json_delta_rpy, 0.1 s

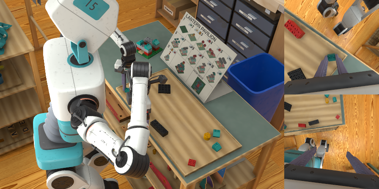R 240 -259 1063, 0 0 -100, 0 -100 0, 128. L 314 220 775, 0 0 -100, -86 50 0, 30. Base. Camera -18 -1163 2146, 20 68 -70, 97 -25 3

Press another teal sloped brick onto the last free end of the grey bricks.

{"left": {"position": {"x": 0.0, "y": 0.0, "z": 8.0}, "rotation": {"roll": 0.0, "pitch": 0.0, "yaw": 0.5}, "grip": 0.00}}
